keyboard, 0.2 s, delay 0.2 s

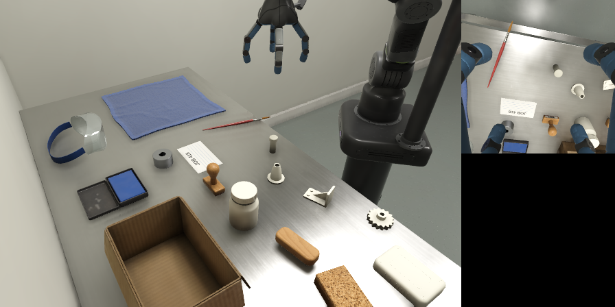R 113 350 861, 2 100 -2, -1 -2 -100, 128, tips 0 -72 147, 72 0 147, 0 72 147, -72 0 147. Camera 596, 0 61 79, 100 1 0

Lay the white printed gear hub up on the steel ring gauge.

> d13 f8 s19 k3 q16 l1 x24 thumb 0 6 0 index -3 0 0 middle 0 -3 0 ring 3 0 0
